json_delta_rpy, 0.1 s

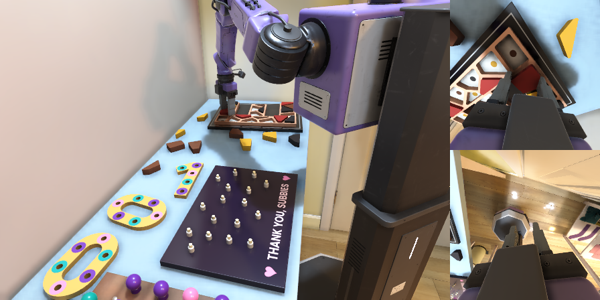R 353 -349 143, 0 0 -100, -21 -98 0, 33. L 587 172 42, 0 0 -100, 99 15 0, 55. Base. Camera -458 569 473, 82 -29 -49, -37 -93 -6

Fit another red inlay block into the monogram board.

{"left": {"grip": 0.69}}
